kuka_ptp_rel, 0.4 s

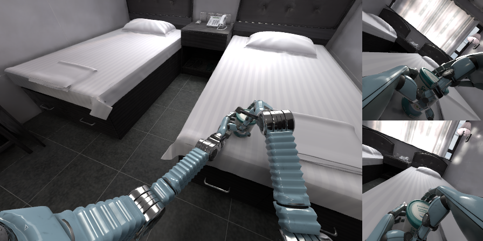R joints 60 12 -6 89 -1 -67 42, 797 -60 104, 13 31 -94, 98 -20 7, 108, tips 16 23 126, 25 155 127, 7 155 127, -11 156 122, -28 156 103. L joints 52 3 -9 65 20 -6 67, 797 -62 58, 31 -93 -21, -95 -32 0, 84, tips 16 -38 128, 25 -138 127, 6 -138 128, -11 -137 123, -27 -136 107. Torso joints 81. Camera 265 31 543, 65 27 -71, 38 -92 0

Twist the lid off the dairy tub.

R: GRIP(101.3)
R: SET_thumb({thumb_x 0.2, thumb_y 7.8, thumb_z 1.1})
R: SET_index({index_x -0.1, index_y -9.2, index_z 0.2})
R: SET_middle({middle_x -0.1, middle_y -8.6, middle_z -0.1})
R: SET_ring({ring_x 0.1, ring_y -8.8, ring_z -0.1})
R: SET_little({little_x 0.2, little_y -9.8, little_z 3.0})
L: GRIP(68.7)
L: SET_middle({middle_x 0.0, middle_y 1.6, middle_z -0.4})
